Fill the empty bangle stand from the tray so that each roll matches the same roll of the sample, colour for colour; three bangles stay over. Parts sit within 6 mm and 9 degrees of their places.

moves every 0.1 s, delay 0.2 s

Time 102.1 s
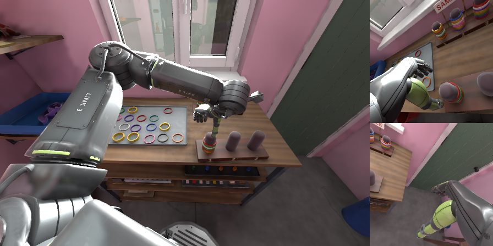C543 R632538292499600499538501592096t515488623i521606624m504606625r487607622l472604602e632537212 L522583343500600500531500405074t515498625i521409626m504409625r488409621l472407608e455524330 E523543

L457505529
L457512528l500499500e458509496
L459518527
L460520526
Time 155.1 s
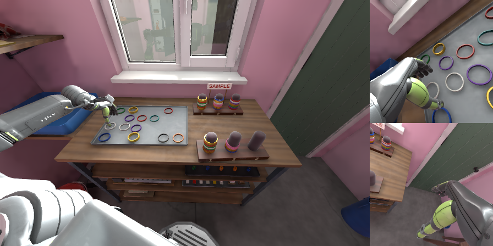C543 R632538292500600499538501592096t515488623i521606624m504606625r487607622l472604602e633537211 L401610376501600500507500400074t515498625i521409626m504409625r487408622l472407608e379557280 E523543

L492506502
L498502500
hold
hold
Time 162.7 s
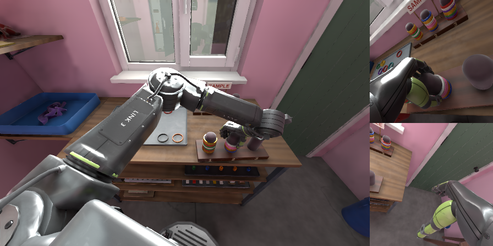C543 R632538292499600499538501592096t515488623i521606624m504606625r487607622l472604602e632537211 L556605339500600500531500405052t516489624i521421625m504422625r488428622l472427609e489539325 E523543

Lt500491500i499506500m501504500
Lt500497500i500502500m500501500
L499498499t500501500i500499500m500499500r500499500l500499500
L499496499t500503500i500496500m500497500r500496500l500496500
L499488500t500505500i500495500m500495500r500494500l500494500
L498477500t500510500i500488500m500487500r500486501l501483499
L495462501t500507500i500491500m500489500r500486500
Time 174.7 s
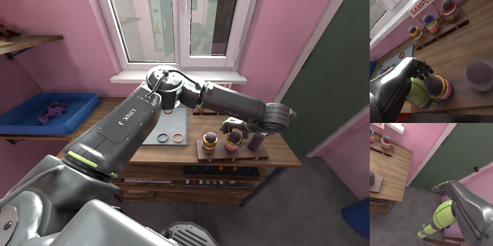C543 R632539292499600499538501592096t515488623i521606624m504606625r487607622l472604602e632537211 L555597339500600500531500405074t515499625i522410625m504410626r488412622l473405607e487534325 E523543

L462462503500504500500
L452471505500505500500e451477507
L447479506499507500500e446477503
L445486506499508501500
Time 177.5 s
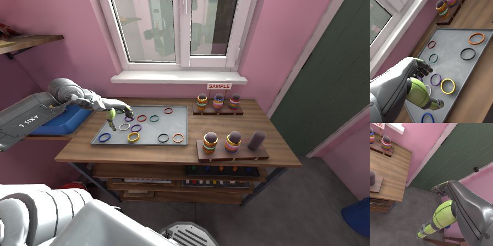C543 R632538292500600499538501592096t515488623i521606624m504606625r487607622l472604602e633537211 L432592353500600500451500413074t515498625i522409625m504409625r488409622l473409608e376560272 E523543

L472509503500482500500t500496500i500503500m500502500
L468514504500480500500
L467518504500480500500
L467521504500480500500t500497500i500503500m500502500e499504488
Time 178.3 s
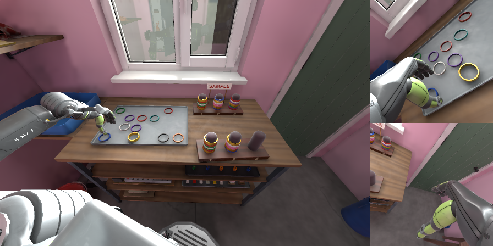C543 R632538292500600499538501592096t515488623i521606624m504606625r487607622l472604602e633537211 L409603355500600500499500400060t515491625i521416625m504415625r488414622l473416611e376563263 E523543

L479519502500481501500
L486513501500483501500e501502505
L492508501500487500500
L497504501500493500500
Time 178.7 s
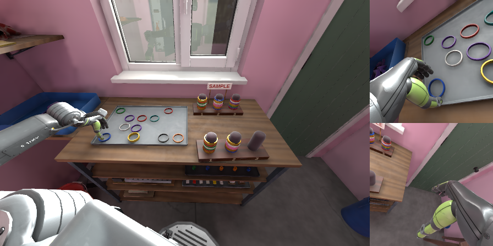C543 R632538292500600499538501592096t515488623i521606624m504606625r487607622l472604602e633537211 L397614357500600500531500405062t515492625i521414625m504415625r488414622l473416611e376563263 E523543

hold
L500499500
hold
L500500500
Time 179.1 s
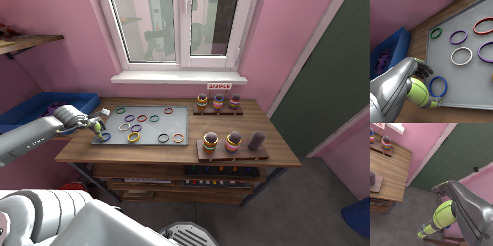C543 R632538292500600499538501592096t515488623i521606624m504606625r487607622l472604602e633537211 L396616357500600500539500408062t515492625i521414625m504415625r488414622l473416611e376563264 E523543

L500506500
L499512500
L499513500
L500511499500499500500
L501506500
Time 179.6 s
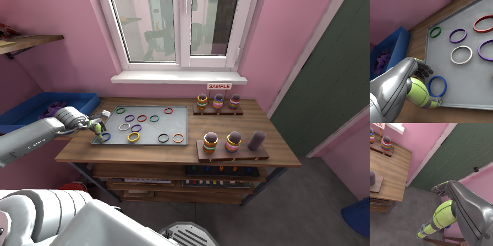C543 R632538292500600499538501592096t515488623i521606624m504606625r487607622l472604602e633537211 L395618357500600500539500408062t515492625i521414625m504415625r488414622l473416611e376562264 E523543

hold
Lm501499500
hold
Lt500496500i500505500m501505500r499505500l500498499
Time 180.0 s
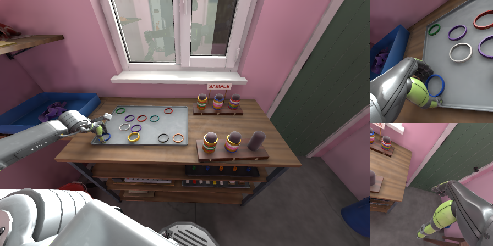C543 R632538292500600499538501592096t515488623i521606624m504606625r487607622l472604602e633537211 L395621357500600500540500408062t515492625i521414625m504415625r488415622l473416611e376562265 E523543

L500500499l500498499
Lt500496500r500505500l499498498
Lt500496500i500505500m500505500r500505500
L500500500t500501500i500505500m499500500r500505500
Lr500505500l500502499
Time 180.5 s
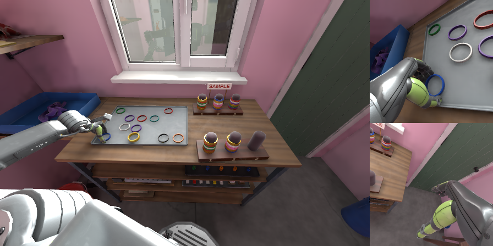C543 R632538292500600499538501592096t515488623i521606624m504606625r487607622l472604602e633537211 L395621357500600500540500408055t515489625i521418625m504419625r487420622l473416610e376562264 E523543

L501498500t500496500i500501500m499500500r500502500l500507500
L505490499t500490499i500502500m500502500
L512480498t501485499i500504500m501503500
L526472496t501488499e501501506
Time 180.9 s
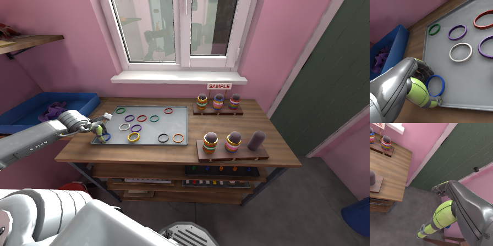C543 R632538292500600499538501592096t515488623i521606624m504606625r487607622l472604602e633537211 L396621357500600500540500408055t515490625i521419626m503419625r487425622l472420609e376562264 E523543

L540469493t501489499i500508499m500505499r500501500l500502500e502500513
L549472492m500506499e503495521
L553476492499501500500e505491529
L554480492r500501500e507488534
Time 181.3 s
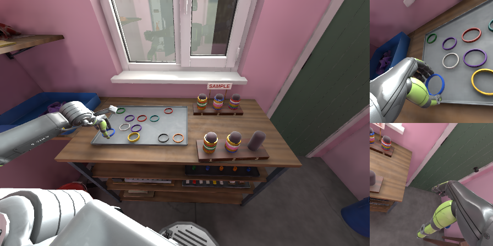C543 R632538292500600499538501592096t515488623i521606624m504606625r487607622l472604602e633537211 L411608354500600500540500408052t515487625i521419625m504420625r487425622l472423609e376561269 E523543

L555482492500501500500e510485539
L555484492500501500500
L556486491499502500500
L555487491
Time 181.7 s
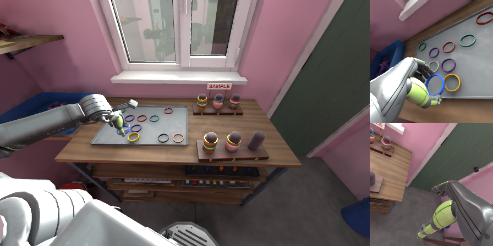C543 R632538292500600499538501592096t515488623i521606624m504606625r487607622l472604602e633537211 L435600351500600500539500408052t515487625i521419625m504420625r487426622l472424609e380555285 E523543

L555488492
L555489492500501500500e538474549
L556490492500502500500e543473546
L556491492500502500500
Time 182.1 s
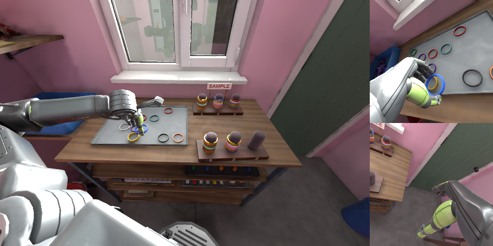C543 R632538292500600499538501592096t515488623i521606624m504606625r487607622l472604602e633537211 L458595347500600500537500407052t515487625i521419625m504420625r487426622l472424609e393545306 E523543

L555492492499502500500
L555492493
L556493493500501500500
L557494493500502499500e559486522
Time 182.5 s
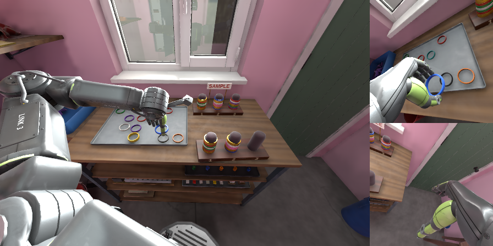C543 R632539292500600499538501592096t515488623i521606624m504606625r487607622l472604602e633537211 L482592344500600500535500406052t515487625i521419625m504420625r487426622l472424609e415536323 E523543

L557494493500502499500e560480514
L555494494e560477507
L556495494500501500500
L555496494500502500500
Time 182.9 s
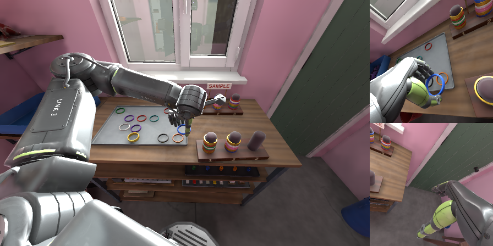C543 R632539292499600499538501592096t515488623i521606624m504606625r487607622l472604602e632537211 L507590342500600500533500406052t515487625i521419625m504420625r487426622l472424609e441528330 E523543

L555497494500502499500
L555498496
L556498496501501499500
L554499496
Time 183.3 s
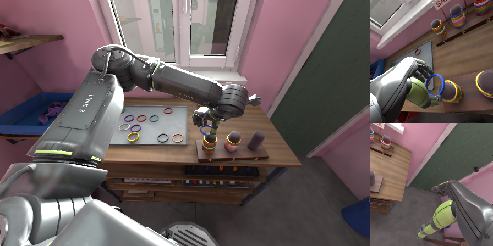C543 R632539292499600499538501592096t515488623i521606624m504606625r487607622l472604602e632537211 L532589340500600499531499405052t515487625i521419625m504420625r487426622l472424609e466528330 E523543

L551500496
L539500497
L524500498
L511499500
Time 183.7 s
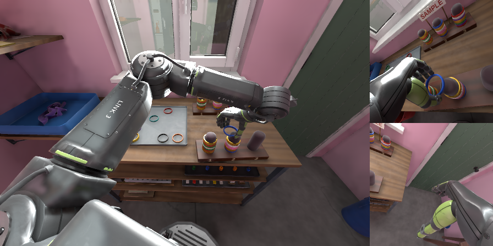C543 R632539292499600499538501592096t515488623i521606624m504606625r487607622l472604602e632537211 L551589338499600499531500405052t515487625i521419625m504420625r487426622l472424609e482529325 E523543

hold
hold
hold
L498504499
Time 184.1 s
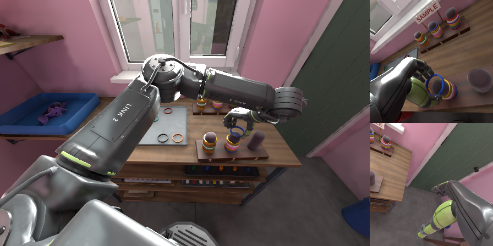C543 R632538292499600499538501592096t515488623i521606624m504606625r487607622l472604602e632537211 L556589338500600500531500405052t515487625i521419625m504420625r487426622l472424609e489530323 E523543

L498511498
L498518499
L498522500
L498518500
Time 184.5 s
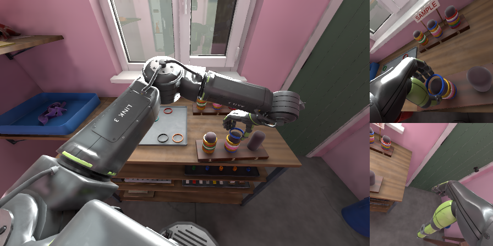C543 R632538292499600499538501592096t515488623i521606624m504606625r487607622l472604602e632537211 L556594338500600500531500405052t515487625i521419625m504420625r487426622l472424609e489533324 E523543

L498512499
hold
L499500499
hold
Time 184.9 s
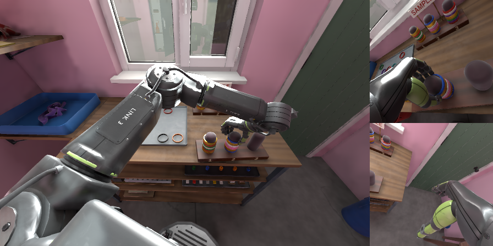C543 R632539292499600499538501592096t515488623i521606624m504606625r487607622l472604602e632537211 L556599338500600500531500405052t515487625i521419625m504421625r487426622l472424609e489536324 E523543

hold
Lt501491499i499505499m500503499
Lt500497500i500502500m500501500
L499498499t500501500i500499500m500499500r500499500l500499500
L499496499t500503500i500497500m500497500r500496500l500496500
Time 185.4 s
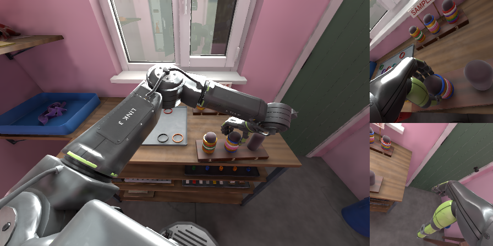C543 R632539292499600499538501592096t515488623i521606624m504606625r487607622l472604602e632537211 L556600338500600500531500405053t516488624i521419625m504420625r487426622l472424609e489536324 E523543

L498489500t500505500i500495500m500495500r500494500l500494500
L497480501t500511500i500489500m500489500r500485500l500484499
L491468507t500508500i500492500r500486500
L483461514r500489500
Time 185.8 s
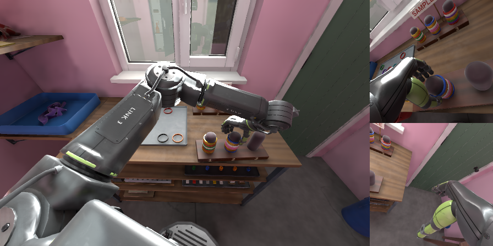C543 R632539292499600499538501592096t515488623i521606624m504606625r487607622l472604602e632537211 L556595338500600500531500405064t516493625i521413625m504415625r487419622l472416609e488533324 E523543

L473464524500498500500
L466474531500496500500t499500500
L462485535500495500500
L461493535500495500500
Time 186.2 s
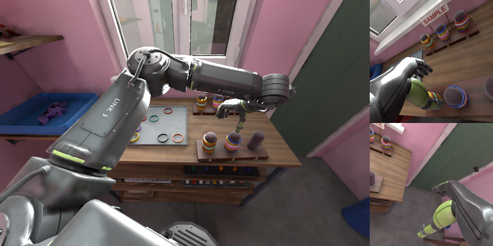C543 R632538292499600499538501592096t515488623i521606624m504606625r487607622l472604602e632537211 L547582346500600500533500405075t516498625i521409625m504408625r487408622l472408608e481527325 E523543

L460498535500494500500
L460501536500493500500
L460505536500493500500
L460508535500493500500
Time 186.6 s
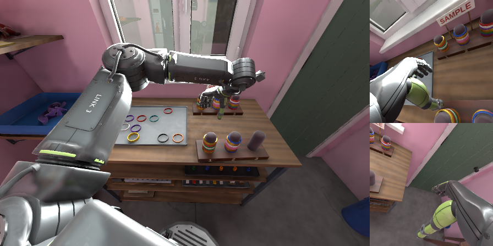C543 R632538292499600499538501592096t515488623i521606624m504606625r487607622l472604602e632537211 L529580363500600500542500409075t515498625i521409625m504408625r487408622l472408608e463527330 E523543

L461511535500493500500
L461512535501493500500
L462514534501492500500
L461515534501492500500
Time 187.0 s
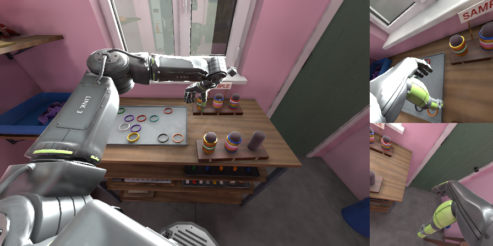C543 R632538292499600499538501592096t515488623i521606624m504606625r487607622l472604602e632537211 L513585378500600499551499414075t515498625i521409625m504408625r487408622l472408608e453530331 E523543

L463518533500493500500
L463519533500493500500
L464522532501493500500
L464523531501493500500
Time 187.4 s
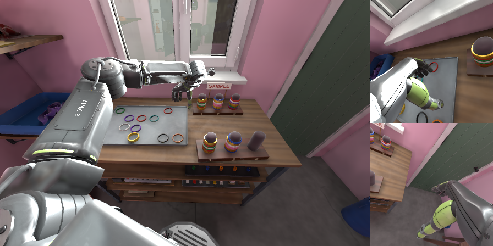C543 R632538292499600499538501592096t515488623i521606624m504606625r487607622l472604602e632537211 L499592391500600499559499419075t515498625i521409625m504408625r487408622l472408608e448534332 E523543

L465526531501494500500
L467528530501494500500
L470529527501495500500
L473529523501495500500
